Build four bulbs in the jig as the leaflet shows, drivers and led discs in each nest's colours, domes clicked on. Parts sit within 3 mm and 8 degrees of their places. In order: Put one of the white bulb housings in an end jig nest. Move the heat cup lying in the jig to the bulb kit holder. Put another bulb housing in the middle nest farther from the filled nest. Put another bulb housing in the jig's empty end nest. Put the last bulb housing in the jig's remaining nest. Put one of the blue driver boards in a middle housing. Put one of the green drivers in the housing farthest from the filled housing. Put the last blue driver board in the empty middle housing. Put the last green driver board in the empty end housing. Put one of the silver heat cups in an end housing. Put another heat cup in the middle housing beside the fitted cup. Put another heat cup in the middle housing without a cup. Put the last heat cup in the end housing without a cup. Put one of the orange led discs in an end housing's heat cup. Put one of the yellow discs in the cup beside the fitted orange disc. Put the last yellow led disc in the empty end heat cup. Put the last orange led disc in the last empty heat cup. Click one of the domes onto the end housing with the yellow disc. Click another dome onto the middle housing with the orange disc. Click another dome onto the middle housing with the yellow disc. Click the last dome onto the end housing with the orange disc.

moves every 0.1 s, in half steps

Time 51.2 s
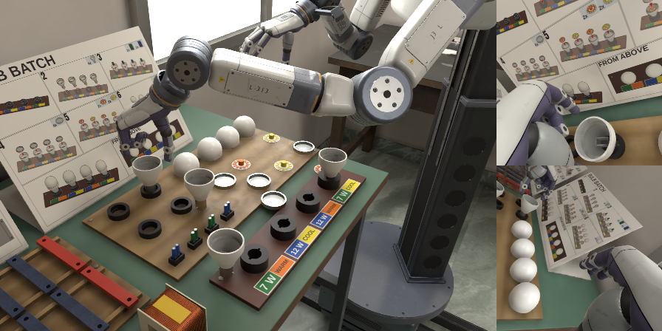C534 R510592507470594485417466456096t515488623i521606624m504606625r487607622l472604602e582599586 L450608424500600500598500482047t515495624i515411625m506456574r490459566l478461560e554574418

L497536505
L496530503t500494500i500506500
L498522500t500488500i500512500
L498512500i500512500
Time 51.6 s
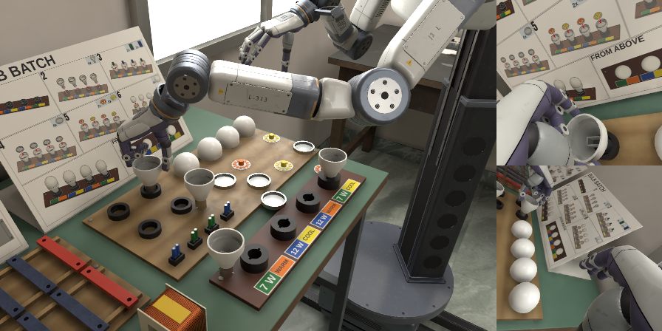C534 R510592507470594485417466456096t515488623i521606624m504606625r487607622l472604602e582599586 L449614425500600500598500482037t515489624i515418626m506456574r490459566l478461560e554575420

Lt500497500i500503500
Lt500494500i501505500m500500498r500500498l500500498
Lt501489499i501510499m500500497r500500497l501500497
hold
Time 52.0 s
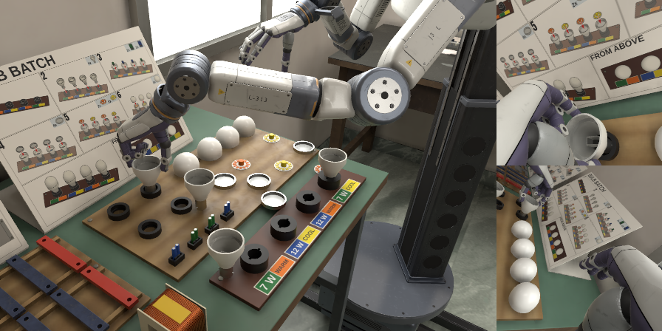C534 R510592507470594485417466456096t515488623i521606624m504606625r487607622l472604602e582599586 L449614425500600500598500482035t515488624i515419625m506456572r490459564l479461558e553575420

Lt501488499i501512499m500500497r500500497l501499497
L500490500m500500497r500500497
L500472500m500500497l501500498
L500446500t501488499m500500497r500500497l500500498
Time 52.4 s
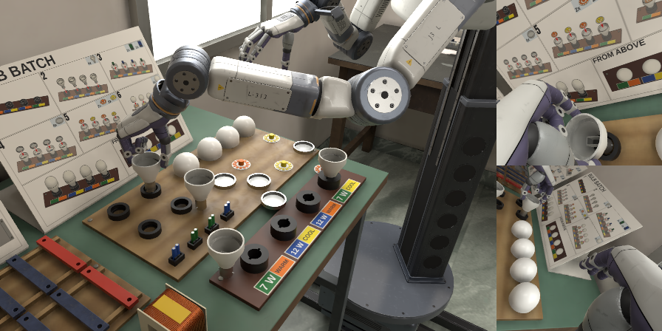C534 R510592507470594485417466456096t515488623i521606624m504606625r487607622l472604602e582599586 L449611425500600500598500482035t515488624i515419625m506456569r490460561l479460555e553575419

L502424500
L511408494m500500497r500499497l500500498
L526400487
L549412477m500500497r500499498l500499498
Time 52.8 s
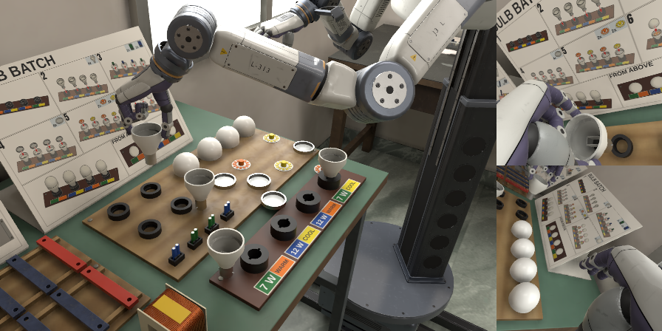C534 R510592507470594485417466456096t515488623i521606624m504606625r487607622l472604602e582599586 L451595424500600500598500482035t515488624i515419625m506456566r490459558l479460553e553571415

L575436466
L596468458
L604496455m500499498r500499499l500499499e587524452
L605514453
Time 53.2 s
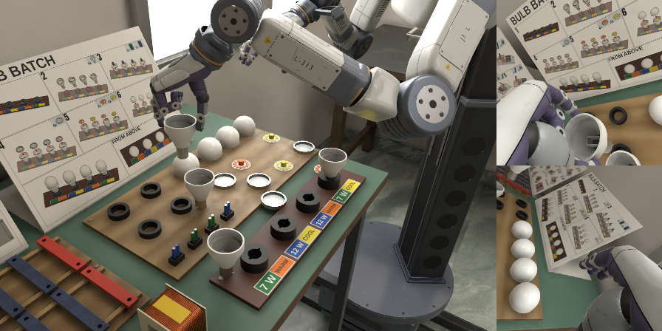C534 R510592507470594484417466456096t515488623i521606624m504606625r487607622l472604602e582599586 L471587415499600500598501482036t515488624i515419625m506456563r490458557l478459551e566573405

L605522453
L605522453
L608522454
L606524455e609512483
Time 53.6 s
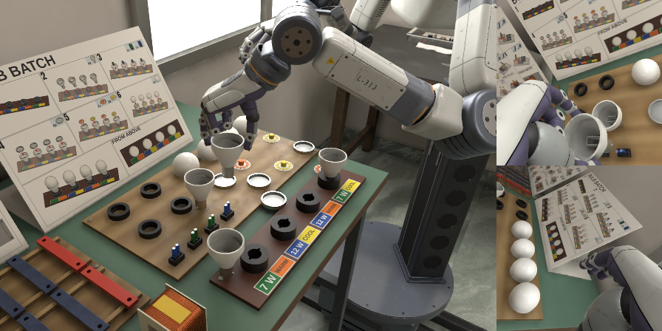C534 R510592507470594484417466456096t515488623i521606624m504606625r487607622l472604602e582599586 L493591406499600500598501482036t515488624i515419625m506455562r490458556l478458551e588577397

L603528453
L598538456
L590548459
L572556469
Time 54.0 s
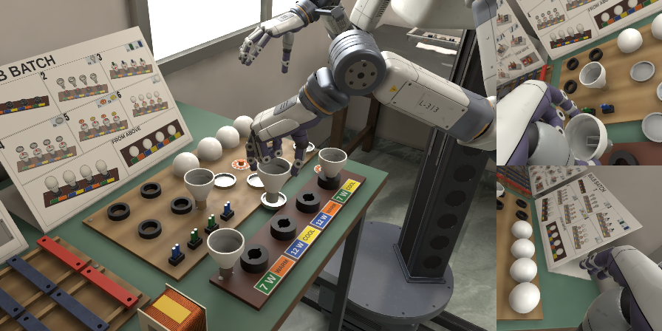C534 R510592507470594484417466456096t515488623i521606624m504606625r487607622l472604602e582599586 L512599397499600500598501482036t515488624i515419625m506455562r490458556l478458551e609579398

L543554480
L517540491
L504522497
hold
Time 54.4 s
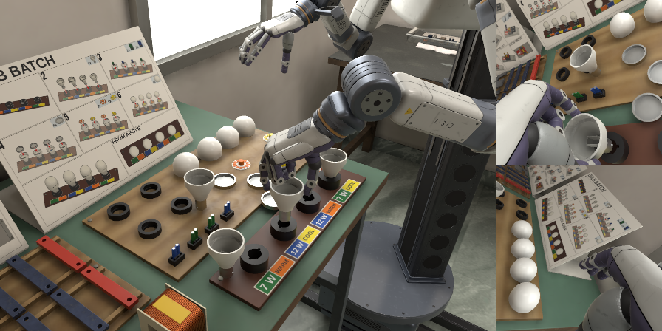C534 R510592507470594485417466456096t515488623i521606624m504606625r487607622l472604602e582599586 L516606396500600500598500482036t515488624i515419625m506455562r490458556l478458551e616581401

hold
hold
L500510500500496500500
L500522502500494500500
L500528502
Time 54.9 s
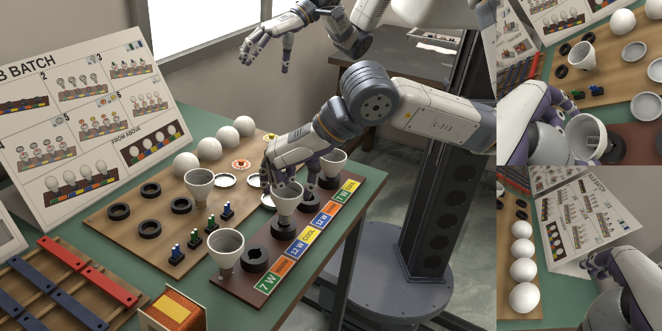C534 R510592507470594485417466456096t515488623i521606624m504606625r487607622l472604602e582599586 L516608396500600500599500484036t515488624i515419625m506455562r490458556l478458551e617582402

L500526500
L500526500
L500526500t501491499i500509499
L500518500t500497500i500503500
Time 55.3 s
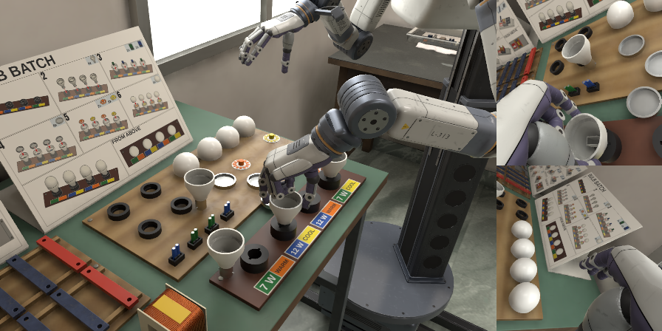C534 R510592507470594485417466456096t515488623i521606624m504606625r487607622l472604602e582599586 L516614396500600500599500485036t515488624i515419625m506455562r490458556l478458551e617584404

Lt500501500i500499500
Lt500503500i501497500
Lt500505500i500495500
Lt500507500i500493500m500501505r500501502l500502504
Lt500505500m500501506r500502506l500501503
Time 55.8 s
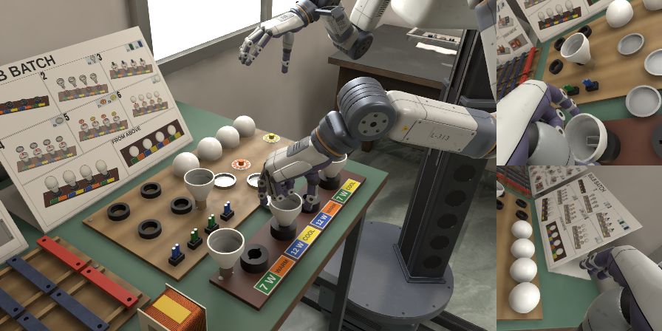C534 R510592507470594485417466456096t515488623i521606624m504606625r487607622l472604602e582599586 L516614396500600500599500485044t515493625i515414626m506456563r490458557l478459552e618584404

Li500497500m500500506r500500505l501502506
L500486500m500500506r500501503
L500464498m500500506r500500502l500500503
L485444484500502500500r500500502l500500502
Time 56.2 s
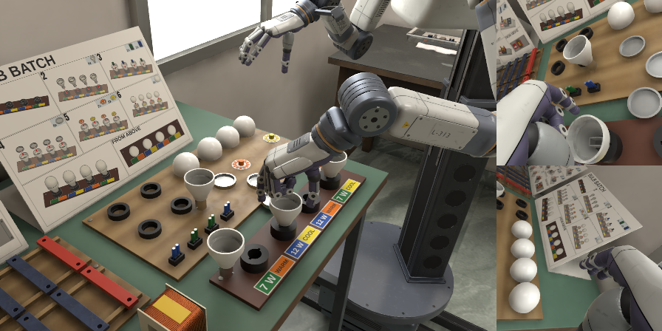C534 R510592507470594485417466456096t515488623i521606624m504606625r487607622l472604602e582599586 L516611396500600500599500485048t515496624i515411626m506456572r490459562l479461557e617583403

L462438460500508500500r500500502l500500502
L440448438500514500500r500500502e427462454
L427472422500518500500r500500502e413460459
L424494418500520500500
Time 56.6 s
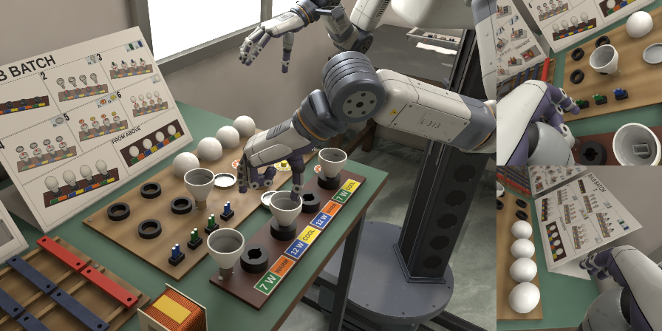C534 R510592507470594485417466456096t515488623i521606624m504606625r487607622l472604602e582599586 L507602387500600500598500478048t515496624i515411626m506456574r490459564l478461559e604576395

L424508418500518500500r500500502
L435520434500514500500
L456532457500510500500
L476532480
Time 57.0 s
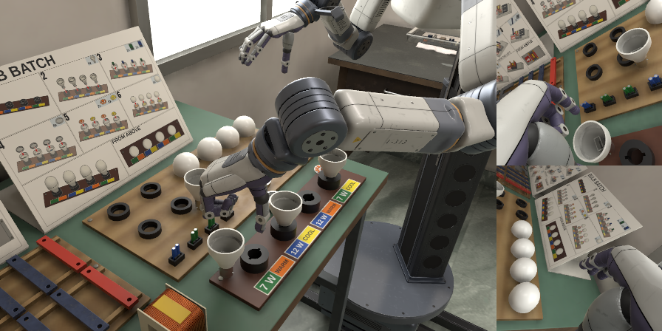C534 R510592507470594485417466456096t515488623i521606624m504606625r487607622l472604602e582599586 L493604372501600501594500467048t515496624i515411626m506456574r490459566l478461559e588569391

L491518494498502502500
hold
hold
hold
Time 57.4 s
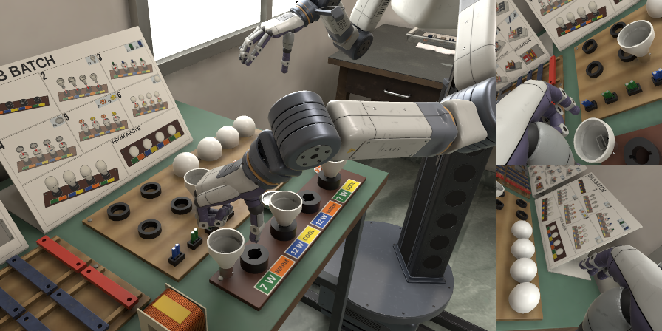C534 R510592507470594485417466456096t515488623i521606624m504606625r487607622l472604602e582599586 L492607370500600500594500465048t515496624i515411626m506456574r490459566l478461559e586570392

L498514500
L496528501
L494536501
L496530501t500495500i500506500
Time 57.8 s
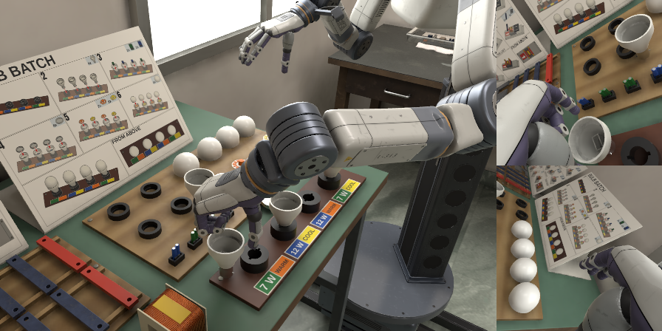C534 R510592507470594485417466456096t515488623i521606624m504606625r487607622l472604602e582599586 L491611370500600500594500465048t515496624i515411626m506456574r490459566l478461559e586571393

L498520500t500488500i500512500
L500512500
Lt500499500i500501500
Lt500496500i500504500m500500499r500500499
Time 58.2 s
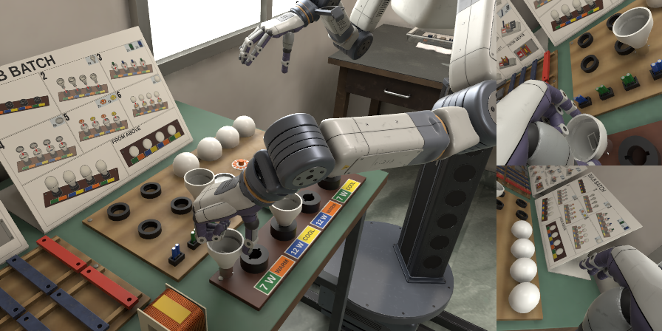C534 R510592507470594485417466456096t515488623i521606624m504606625r487607622l472604602e582599586 L491614370500600500594500465038t515490625i515418626m506456574r490459566l478461559e585572394

Lt501492499i501509499m500500497r500500497l501500497
Lt501489499i501511499
Lt501488499i501512499m500500497r500500497
L500488500t500487499i501512499m500500497r500500497l501500498
L500466500500498500500m500500497l500500498
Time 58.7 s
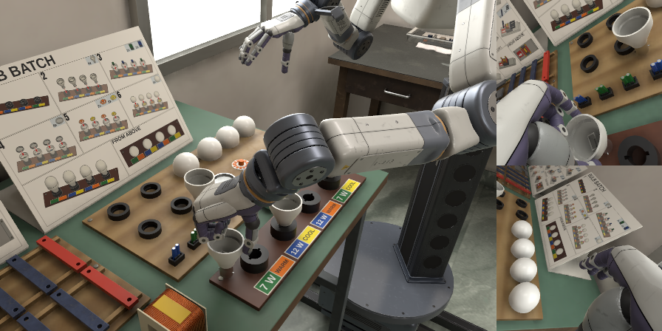C534 R510592507470594485417466456096t515488623i521606624m504606625r487607622l472604602e582599586 L491614370500600500594500465036t515488624i515420625m506456570r490459563l479461556e585572394

L502448502500488500500m500500497r500500497l500500498
L509446504500474500500m500500497r499500497l500500498
L511458506500466500500
L513476506500462500500m500500497r500499497l500499498
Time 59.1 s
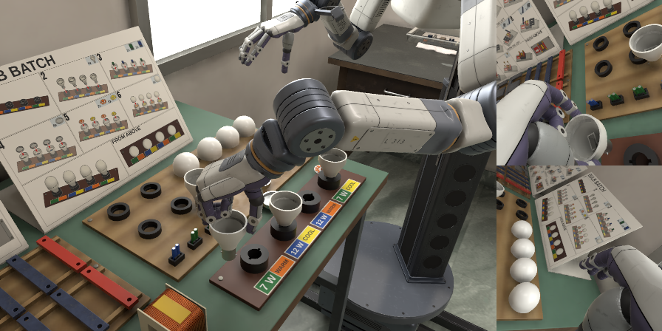C534 R510592507470594485417466456096t515488623i521606624m504606625r487607622l472604602e582599586 L492605371500600500597500477036t515488624i516420625m507456566r490460560l479461554e590571392

L511492506500460500500
L511498506502460500500
L511500506500460500500m500499498r500499498l500499499
L511500506500460500500
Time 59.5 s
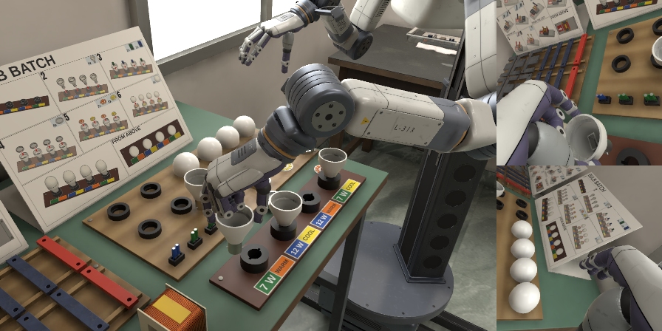C534 R510592507470594485417466456096t515488623i521606624m504606625r487607622l472604602e582599586 L494603372500600500600500508036t515488624i516420625m507456564r490459557l479459552e595574393

L511500506500460500500
L513500506500460500500t501487499i500512499r499499499l500499499
L513502506500460500500
L511500506500460500500e498524525
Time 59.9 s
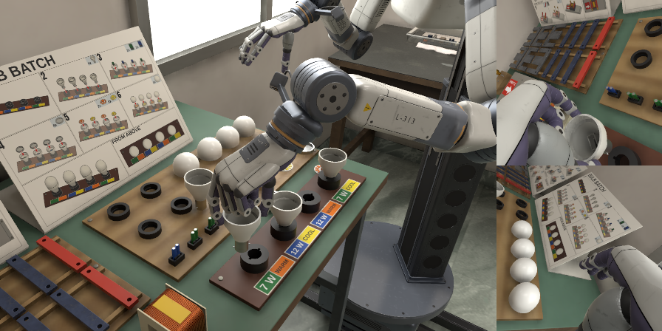C534 R510592507470594485417466456096t515488623i521606624m504606625r487607622l472604602e582599586 L497603373499600500593501536036t515488624i515419625m507455563r490457556l478458551e597578397

L511500506500460498500
L511498506500460498500
L511500506500460498500
L512502508500460500500
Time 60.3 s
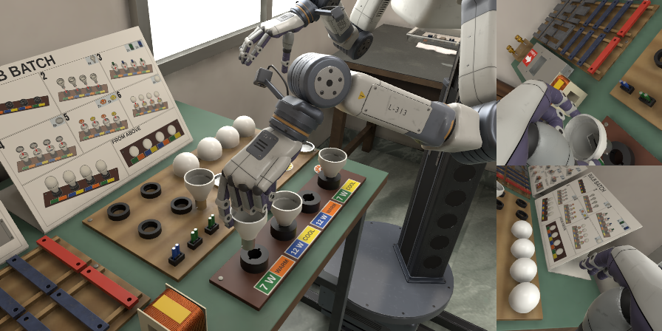C534 R510592507470594485417466456096t515488623i521606624m504606625r487607622l472604602e582599586 L499603374500600500579500561036t515488624i515419625m507455563r490457556l478458551e596582402

L511502506500460500500
L511504506500460500500
L509508504500466498500
L507516505500476498500
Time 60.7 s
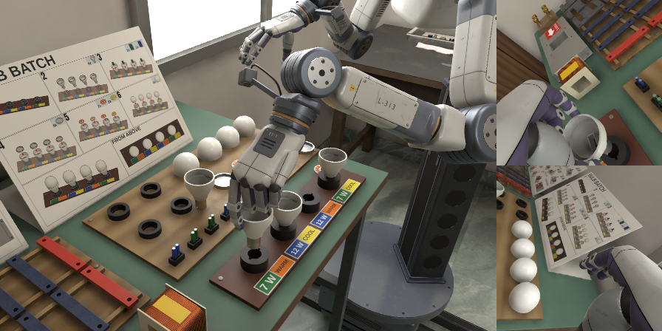C534 R510592507470594485417466456096t515488623i521606624m504606625r487607622l472604602e582599586 L502603376500600500560500580036t515488624i515419625m507455563r490457556l478458551e593586406

L505516503500486498500
hold
L502502500498498500500
hold
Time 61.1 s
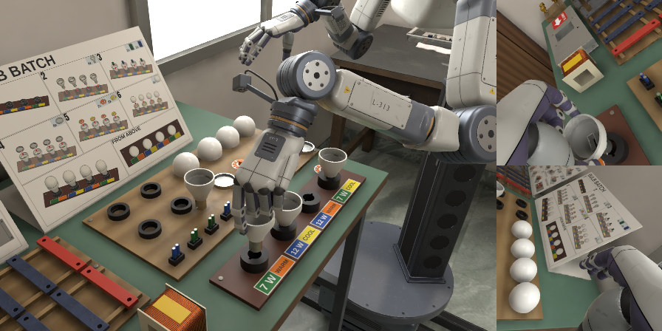C534 R510592507470594485417466456096t515488623i521606624m504606625r487607622l472604602e582599586 L502606376500600500555500584036t515488624i515419625m507455563r490457556l478458551e593587408

L500502500500500500500
hold
L498512500
L498522500500500502500
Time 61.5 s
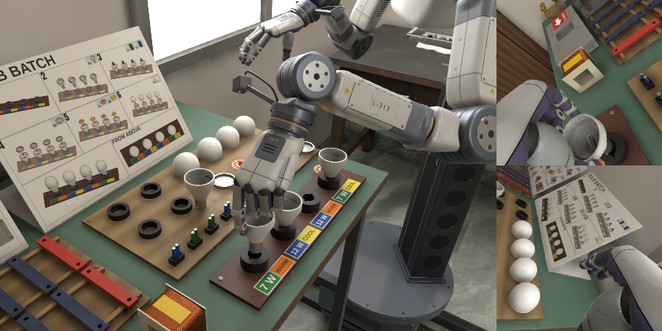C534 R510592507470594485417466456096t515488623i521606624m504606625r487607622l472604602e582599586 L502606376500600500555500584036t515488624i515419625m507455563r490457556l478458551e593587408

L500528500
L500528500
L500526500
L500524500t500491499i501509499
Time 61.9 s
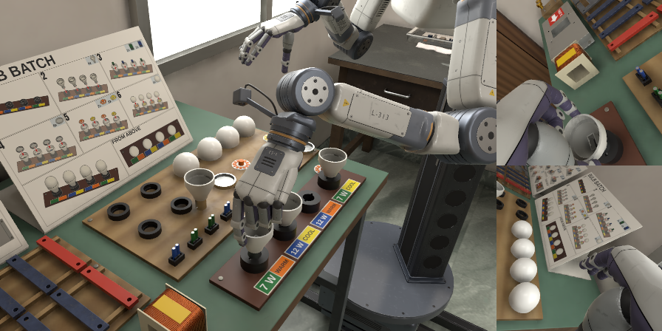C534 R510592507470594485417466456096t515488623i521606624m504606625r487607622l472604602e582599586 L502612376499600500555500584036t515488624i515419625m507455563r490457556l478458551e595588410

L500516500t500497500i500503500
Lt500501500i500499500
Lt500503500i500497500
Lt500505500i500495500
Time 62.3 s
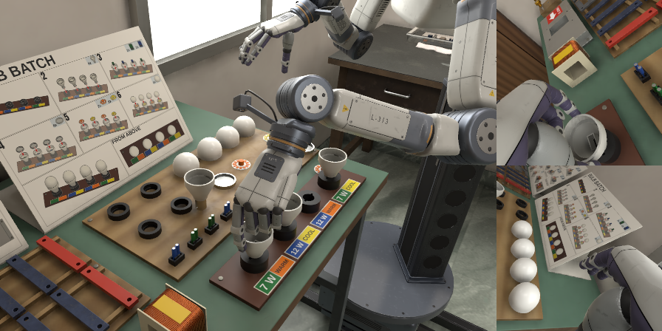C534 R510592507470594485417466456096t515488623i521606624m504606625r487607622l472604602e582599586 L502614376499600500555501584039t515490624i515418625m507455563r490457556l478458551e595589410

Lt500507500i500492500m500501505r500501504l501502504
Lt500505500i500495500m500501506l500501503
Lt500502500m500500507r500502507l501502506
L500490502m500500506r500501504
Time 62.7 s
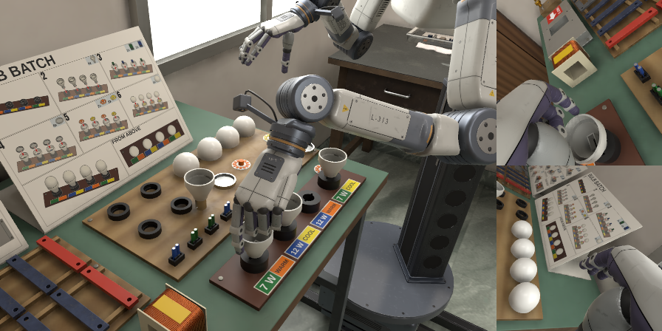C534 R510592507470594485417466456096t515488623i521606624m504606625r487607622l472604602e582599586 L502614376499600500555501584047t515496624i514411626m507456568r490459560l478460554e595589410

L498468502500502500500m500500505l500500503
L490452514500510500500m500501504r500500502l500500502
L477452532500522500500r500500502l500500502
L466464551500530500500l501501502
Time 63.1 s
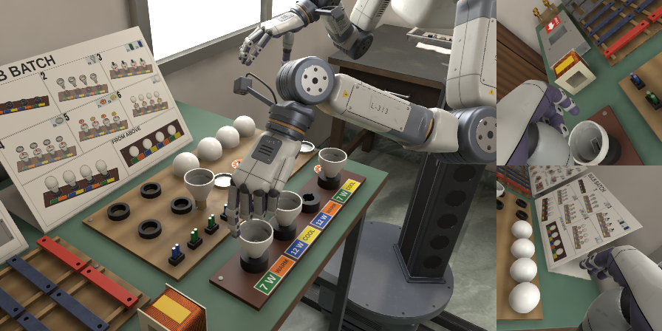C534 R510592507470594485417466456096t515488623i521606624m504606625r487607622l472604602e582599586 L501608378499600500559501581047t515495624i515411625m507456574r490459563l478460558e593587409

L462476560500536500500r500500502
L462488560500538498500
L462492560500538500500
L462494560500538500500
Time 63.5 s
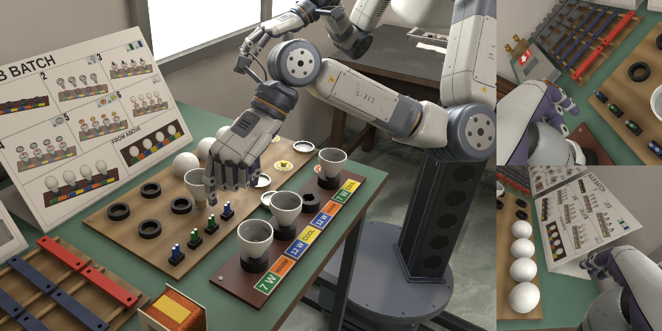C534 R510592507470594485417466456096t515488623i521606624m504606625r487607622l472604602e582599586 L492603391500600499579501561047t515495624i515411625m507457574r490459565l479461559e589586408

L462494560502536500500
L462496558502536500500
L460496558500538500500
L460500558500538500500
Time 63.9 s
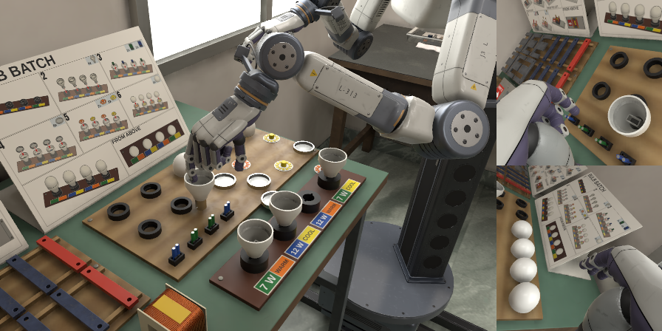C534 R510592507470594485417466456096t515488623i521606624m504606625r487607622l472604602e582599586 L485602402500600500591500542047t515495624i515411626m507457574r490459565l479461559e583585408

L461506556500536500500
L468518546502528502500
L477528531502520502500
L487528517
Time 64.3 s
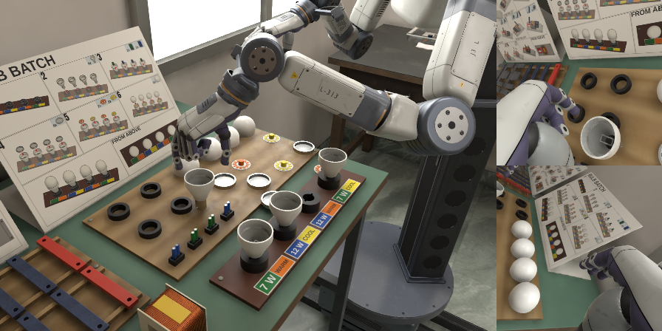C534 R510592507470594485417466456096t515488623i521606624m504606625r487607622l472604602e582599586 L477605413500600500598500519047t515495624i515411625m507457574r490459565l479461559e579584410

L495514505500504500500
hold
hold
L500500500
L500502500
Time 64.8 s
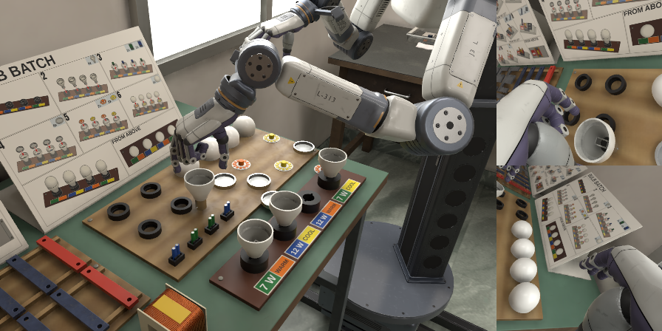C534 R510592507470594485417466456096t515488623i521606624m504606625r487607622l472604602e582599586 L477607413500600500599500517047t515495624i515411625m507457574r490459565l479461559e579584410

L498514500
L496528499
L496534499
L498530498t500495500i500505500
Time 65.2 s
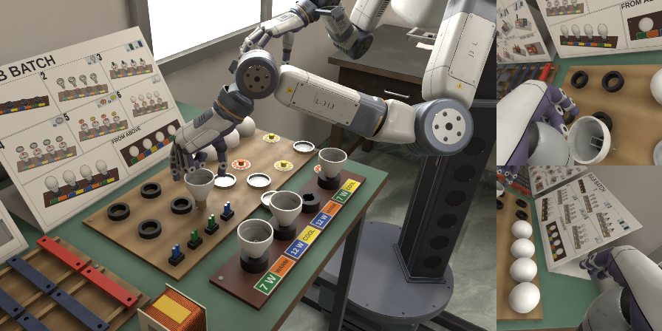C534 R510592507470594485417466456096t515488623i521606624m504606625r487607622l472604602e582599586 L476612413500600500599500517046t515495624i515411625m507457574r490459565l479461559e579585411

L498520500t500489500i500511500
L500510500t500489500i500511500
L500504500t500498500i500502500
Lt500495500i501505500m500500499r500500499l500500499
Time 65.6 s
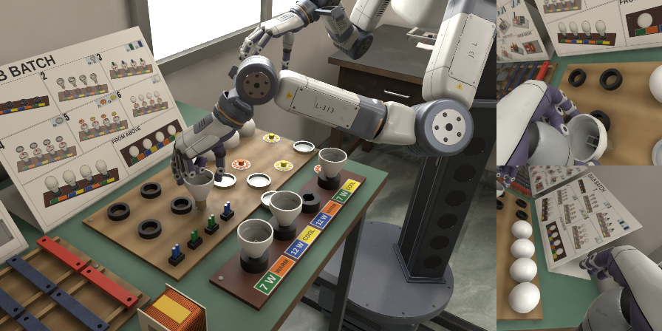C534 R510592507470594485417466456096t515488623i521606624m504606625r487607622l472604602e582599586 L476614413500600500599500517037t515489625i514418626m507457574r490459565l479461559e580586412

Lt501490499i502509499m500500497r500500497l501500497
Lt501489499i502510499
Lt501488499i501512499m500500497r500500497
L500490500t501488499m500500497r500500497l501500497
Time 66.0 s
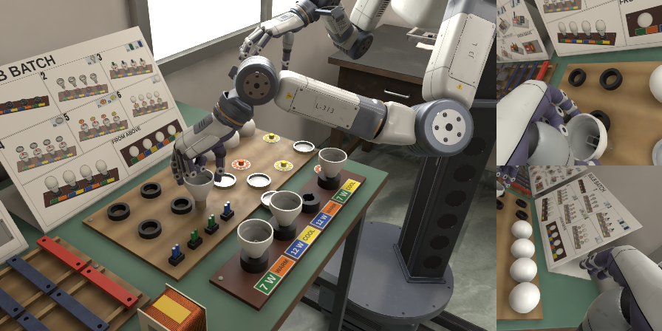C534 R510592507470594485417466456096t515488623i521606624m504606625r487607622l472604602e582599586 L476614413500600500599500517035t515488624i515419625m507457571r490460562l479461556e580586412

L502470500i500512499m500500497
L514446500m500500497r500500497
L539432501m500500497r500499497l500500498
L565440503
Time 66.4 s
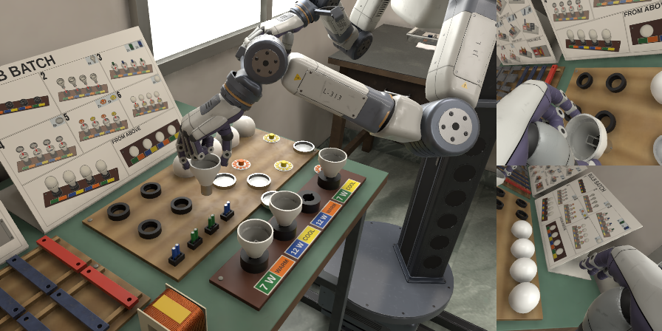C534 R510592507470594485417466456096t515488623i521606624m504606625r487607622l472604602e582599586 L481603413500600500599500517035t515488624i515419625m507457567r490459559l479461553e581584409

L590460502m500500497r500499498l500499498
L602482502
L608498503m500499498r500499498l500499499
L609508505
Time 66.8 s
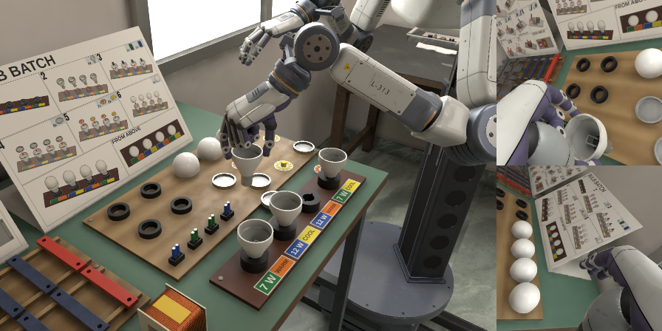C534 R510592507470594484417466456096t515488623i521606624m504606625r487607622l472604602e582599586 L501600414500600500598500517036t515488624i515419625m507456564r490458557l479460552e597585405

L609512505
L605512506m500499499r499499499l500499499
L602516504
L588520503500498498500
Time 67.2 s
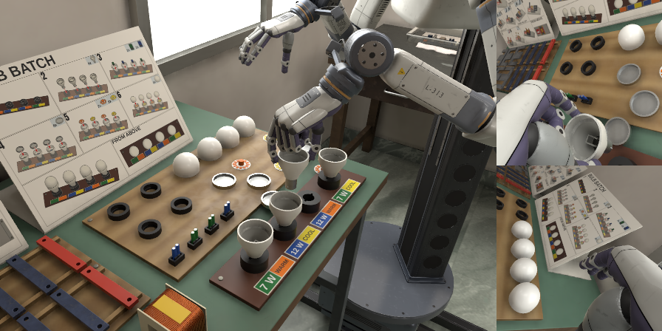C534 R510592507470594484417466456096t515488623i521606624m504606625r487607622l472604602e582599586 L520602415500600500599500517036t515488624i515419625m507455563r490458556l478459551e620585406

L563522501
L535518500
L514510500
hold
